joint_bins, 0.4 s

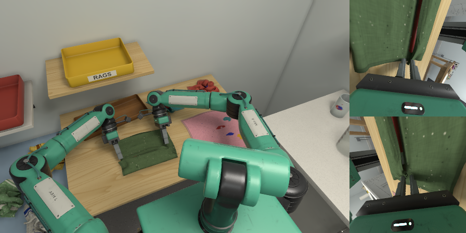R joints 83 19 -94 74 122 -103 -32, 544 -61 25, -67 6 -74, 74 0 -67, 12. L joints 87 30 -100 78 123 -104 -39, 545 160 27, -67 -5 -74, -74 0 67, 13. Torso joints 624. Base. Camera -68 157 921, 61 -27 -74, -39 -92 1

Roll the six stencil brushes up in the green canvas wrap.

134 127 125 124 125 132 124 28 132 126 128 124 124 130 124 29 126 128 128 128
